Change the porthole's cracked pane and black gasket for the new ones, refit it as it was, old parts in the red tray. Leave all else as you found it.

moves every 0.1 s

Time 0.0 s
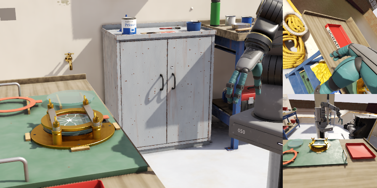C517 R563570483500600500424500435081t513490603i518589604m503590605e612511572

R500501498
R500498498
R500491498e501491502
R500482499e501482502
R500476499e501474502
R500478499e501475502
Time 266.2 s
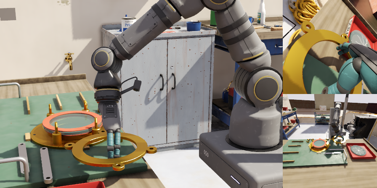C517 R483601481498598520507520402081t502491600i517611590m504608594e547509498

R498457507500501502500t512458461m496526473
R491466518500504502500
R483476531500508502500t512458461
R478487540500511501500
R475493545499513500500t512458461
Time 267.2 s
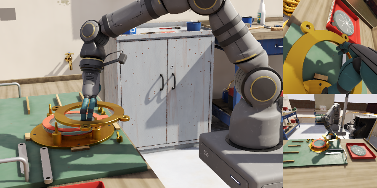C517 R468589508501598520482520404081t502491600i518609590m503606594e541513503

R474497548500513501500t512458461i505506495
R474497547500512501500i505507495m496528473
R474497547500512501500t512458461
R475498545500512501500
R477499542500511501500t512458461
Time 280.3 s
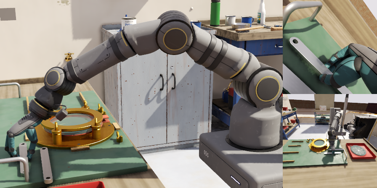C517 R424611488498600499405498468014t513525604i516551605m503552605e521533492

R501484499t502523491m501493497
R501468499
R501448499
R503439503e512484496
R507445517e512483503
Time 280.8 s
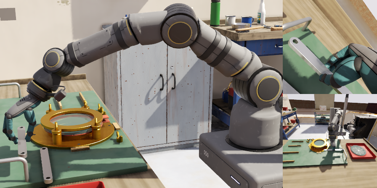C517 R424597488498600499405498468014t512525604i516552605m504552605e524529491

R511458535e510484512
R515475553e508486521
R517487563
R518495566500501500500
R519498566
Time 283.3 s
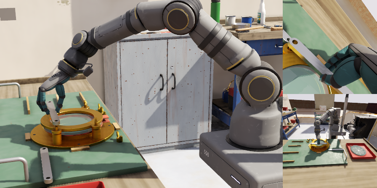C517 R435595531498600499405498467014t512525604i516552605m504552605e528524510

hold
hold
hold
hold
R502502500499500500500
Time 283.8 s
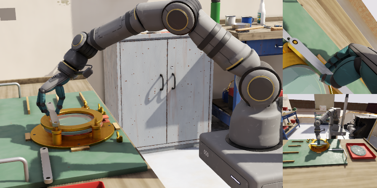C517 R435596531498600499405498468015t512525604i516552605m504552605e527524510

R502505500
R502509500498501500500
R501510500t501517494i501487495m500494497
Rt500506499i501496499m500498500
R502504499t500499500i500501500m500501500
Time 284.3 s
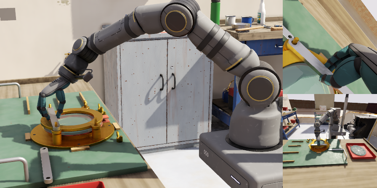C517 R435599531498600497405497468015t512524604i517552606m504552605e527525511

Rt500499500i499502500
Rt500499500i499502500m500502500
Rt500498500i499502500m500502500
Rt500495500i500506500m500506500
Rt501493500i501507500m500507500
Rt501496500
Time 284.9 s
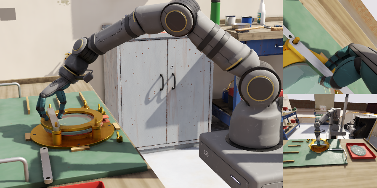C517 R435599531498600497405497468025t512520604i516557606m504557606e527525511

Ri501503500
Ri501501500
hold
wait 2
R501486497
R502474491
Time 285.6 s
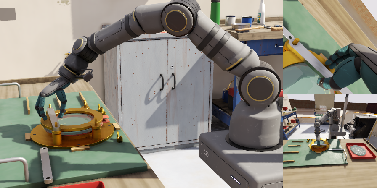C517 R435598530498600497405497468032t512517604i517562606m504562606e527525511

R504471475
R506477458
R507487444501501500500
R508494437
R508497435e512489470
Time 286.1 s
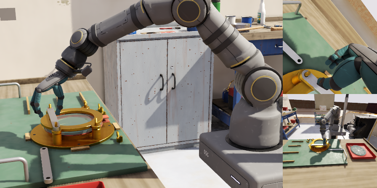C517 R437591512498600498405497469032t512517604i517562606m504562606e532519503

R508499434500501500500
R508499434501501499500
R508500435
R508505440501501500500
R507513447
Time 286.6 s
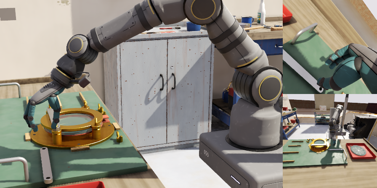C517 R439592487498600499404498470032t512517604i517562606m504562606e537516492

R505520462
R504524478
R503519490
hold
hold
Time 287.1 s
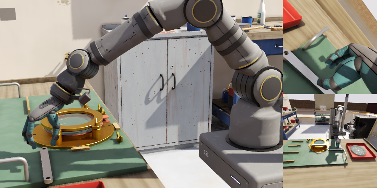C517 R440599480498600499404498471032t512517604i517562606m504562606e536517488

hold
hold
R501507499500501500500
R502515499
R502520499501502500500
R502520500
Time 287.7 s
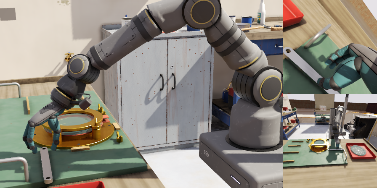C517 R440602480498600499404498472032t512517604i517562606m504562606e535518488

R502518499
R502517499
R501517500
R501516500
R501511500
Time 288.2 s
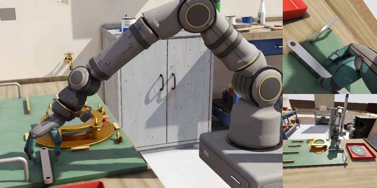C517 R440610480498600500404498472032t512517604i517562606m504562606e532521489

hold
hold
Rt500503500i500496500m500497500
Rt500505500i500493500m500494500
hold
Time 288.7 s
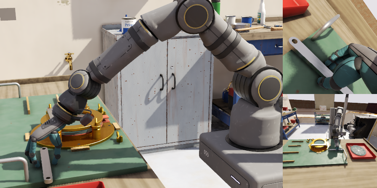C517 R440611480498600500404498472028t512519604i517558606m504559606e531521490

Rt500505500i500493500m500494500
Rt500505500i500493500m500494500
Ri500493500m500494500
Rt500502500i500498499m500499499
R502500499t501508498i500492497m500497498
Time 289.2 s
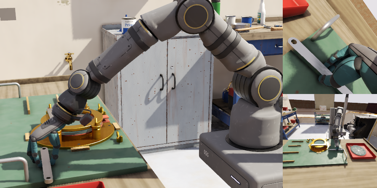C517 R440611480498600500404498472017t512523605i517552606m504553606e531521490

Rt502518494i500486495m500494497
Rt503524491i499482493m500492497
Rm500492497
Rt503524491i499482493m500492497
hold
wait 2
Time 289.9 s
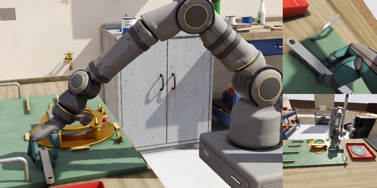C517 R440611480498600500404498473014t513524605i522550606m503551605e531521490

R501486499
R501470500
R501451500
R502441503
R507445515
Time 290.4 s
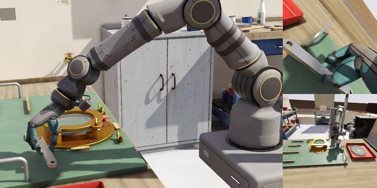C517 R440600480498600500404498472015t512523605i522549606m503552605e536517488

R512456530
R518473546
R521486556t504525490i495483492m501491496e513488521
R523494561500499500500
R524498563
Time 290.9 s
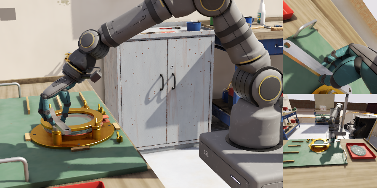C517 R446589497498600500404498472014t512523605i524547605m504552605e543511495

R524499563t506526490
R524499563
R524498563500499500500t507527490i492485493
R524499563
R523499560
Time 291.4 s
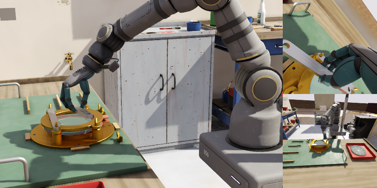C517 R455589522498600499404498471015t513522605i523547605m505552605e546509503

R521500555
R517505542t506527490i494483492m499493497
R512510530
R507510516t506528489i495483492m500493497
Ri497483492
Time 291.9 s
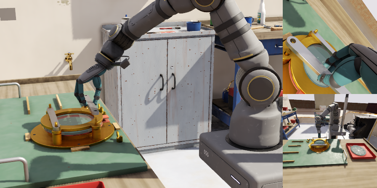C517 R461591539498600499404498471014t515522605i519549606m503550605e545511509

Ri498484493
hold
Rt502526490i497482492m500495498
hold
R502498499501499500500t500526490i501483493m500496498
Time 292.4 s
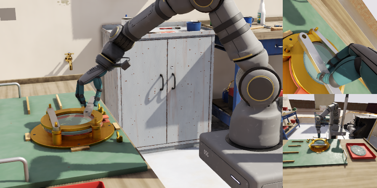C517 R461592539498600499404498471013t518524604i513551605m504548604e544511509

R501499499501494500500i503484494
R500499499502488500500t497525490
R499500500502485500500i500481492
R500501500502485500500
R501502500
